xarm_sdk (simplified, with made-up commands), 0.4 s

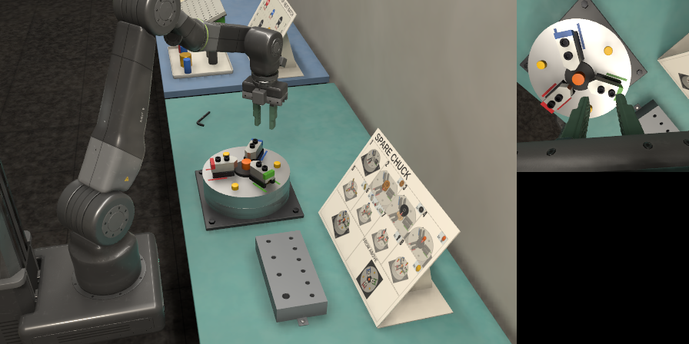R 498 318 262, 1 0 -100, 79 -61 0, 33. Base. Camera 195 -969 1051, 17 79 -59, 98 -22 0
arm.set_servo_cartesian([498.0, 317.7, 262.1, 179.7, -0.4, 52.4])
arm.set_gripper_position(251)
base.move(0.0, 0.0, 0.0)

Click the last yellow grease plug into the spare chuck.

arm.set_servo_cartesian([489.7, 312.9, 277.9, 180.0, 0.0, 52.4])
arm.set_gripper_position(653)
base.move(-0.1, -0.1, 0.0)
